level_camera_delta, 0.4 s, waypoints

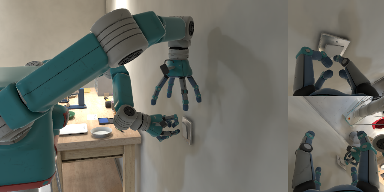R 101 228 843, 0 100 0, -24 0 97, 126, tips 0 -73 123, 72 0 123, 0 72 123, -72 0 123. L 126 391 1011, 89 34 31, 16 40 -90, 6, tips 0 0 123, 19 0 91, 0 -19 91, -19 0 91. Camera 1585, 0 25 97, 100 -1 0

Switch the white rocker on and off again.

R500500500500500500500 L514479503500500500501t500500500i500500501m500500500r500500501
